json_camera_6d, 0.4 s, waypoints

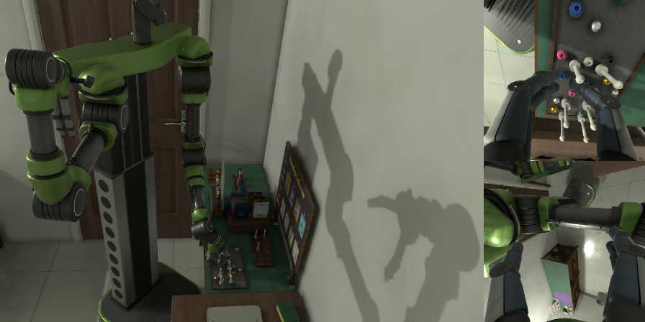R -438 -135 1008, -7 50 86, 4 87 -50, 126, tips 0 -75 146, 12 74 147, -12 74 147. L -114 469 1788, -8 82 57, 98 -4 20, 13, tips 0 16 146, 12 -14 146, -12 -14 147. Base. Camera 2165, 9 -82 -56
{"right": {"position": [-0.438, -0.135, 1.008], "rotation": [0.997, 0.004, 0.078, 0.035, 0.865, -0.500], "gripper": 0.126, "thumb": [0.000, -0.075, 0.146], "index": [0.012, 0.074, 0.147], "middle": [-0.012, 0.074, 0.147]}, "left": {"position": [-0.114, 0.469, 1.788], "rotation": [-0.185, -0.570, 0.800, 0.980, -0.043, 0.196], "gripper": 0.013, "thumb": [0.000, 0.016, 0.146], "index": [0.012, -0.014, 0.146], "middle": [-0.012, -0.014, 0.147]}, "base": [0.000, 0.000, 0.000]}

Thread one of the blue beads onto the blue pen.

{"right": {"position": [-0.438, -0.136, 1.008], "rotation": [0.997, 0.004, 0.078, 0.036, 0.865, -0.500], "gripper": 0.126, "thumb": [0.000, -0.075, 0.146], "index": [0.012, 0.074, 0.147], "middle": [-0.012, 0.074, 0.147]}, "left": {"position": [-0.116, 0.486, 1.800], "rotation": [-0.186, -0.569, 0.801, 0.979, -0.043, 0.197], "gripper": 0.013, "thumb": [0.000, 0.015, 0.146], "index": [0.012, -0.014, 0.146], "middle": [-0.012, -0.014, 0.147]}, "base": [0.000, 0.000, 0.000]}
